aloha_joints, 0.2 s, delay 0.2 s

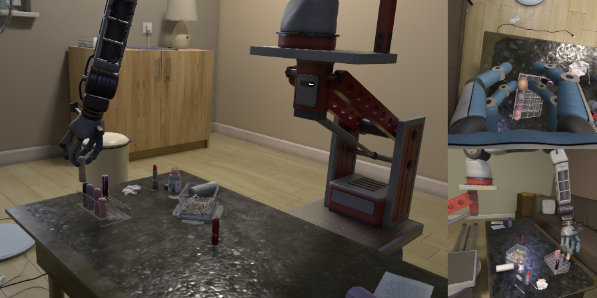R joints 31 79 86 -98 19 -125, 771 -396 573, 8 -43 -90, -99 -17 0, 33, tips 18 -25 147, 18 25 146, -18 15 145, -18 -15 145. Torso joints 430. Base. Camera 1303 753 938, -67 -69 -26, -73 69 5
[0.542, 1.377, 1.506, -1.711, 0.337, -2.189, 0.27, 0.018, -0.025, 0.147, 0.018, 0.025, 0.146, -0.018, 0.015, 0.145, -0.018, -0.015, 0.145, 0.430, 0.000, 0.000, 0.000]

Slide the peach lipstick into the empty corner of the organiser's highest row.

[0.542, 1.414, 1.471, -1.725, 0.338, -2.176, 0.27, 0.018, -0.025, 0.146, 0.018, 0.025, 0.146, -0.018, 0.004, 0.142, -0.018, -0.004, 0.142, 0.430, 0.000, 0.000, 0.000]
